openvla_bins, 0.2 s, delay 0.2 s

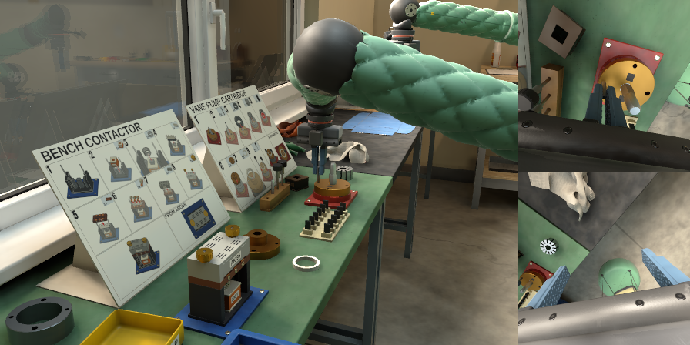R 440 -289 1543, 1 96 30, 87 -15 47, 110. L 161 -8 1327, 1 95 30, 92 11 -37, 6. Camera 474, -1 -95 -30

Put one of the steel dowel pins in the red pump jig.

128 128 128 128 128 128 255 128 128 128 128 128 128 57
